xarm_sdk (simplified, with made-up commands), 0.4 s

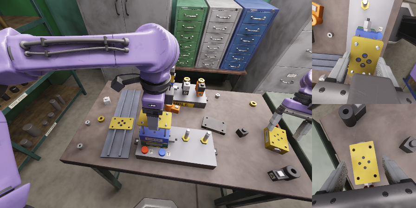R 428 -470 67, -43 18 -88, 38 93 0, 78. L 367 28 193, 0 1 -100, -100 6 0, 61. Base. Camera 129 6 517, 67 5 -74, 8 -100 0
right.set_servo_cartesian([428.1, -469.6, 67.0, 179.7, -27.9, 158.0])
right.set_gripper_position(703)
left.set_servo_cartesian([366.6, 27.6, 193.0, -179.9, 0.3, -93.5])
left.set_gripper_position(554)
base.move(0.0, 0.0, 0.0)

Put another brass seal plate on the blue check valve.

right.set_servo_cartesian([427.9, -469.5, 67.0, 179.7, -27.9, 158.0])
left.set_servo_cartesian([366.8, 27.3, 190.1, -179.9, 0.4, -93.5])
left.set_gripper_position(461)
